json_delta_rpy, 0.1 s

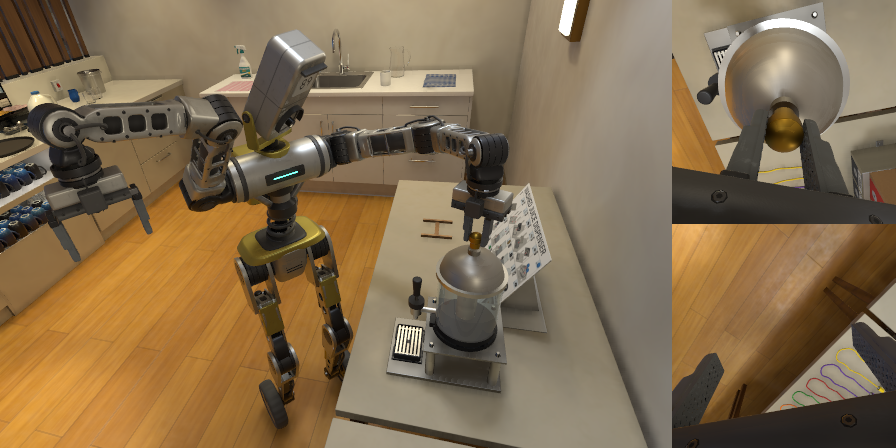R 345 -429 562, 0 0 -100, -10 100 0, 110. L 575 248 406, 0 0 -100, 94 33 0, 28. Base. Camera 1056 -349 941, -74 39 -55, 51 86 -8

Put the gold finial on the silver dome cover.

{"left": {"position": {"x": 0.1, "y": 0.2, "z": -1.5}, "grip": 0.17}}
